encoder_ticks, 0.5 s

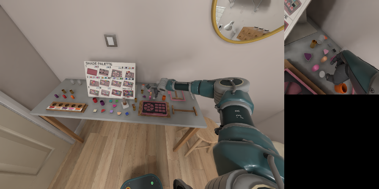R joints 84 47 -112 79 54 -39 65, 666 -258 37, 0 2 -100, 99 -13 0, 20, tips 15 22 124, 16 72 125, 6 43 74, -10 40 66, -21 39 59. Torso joints 708. Base. Camera 133 -22 631, 68 -15 -72, -22 -98 0
3006,2577,774,2948,2658,1600,2792,20,15,22,124,16,72,125,6,43,74,-10,40,66,-21,39,59,708,0,0,2048

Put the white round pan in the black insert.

3024,2596,777,2993,2652,1581,2786,21,15,22,124,16,72,125,6,44,74,-10,40,66,-21,39,60,708,0,0,2048
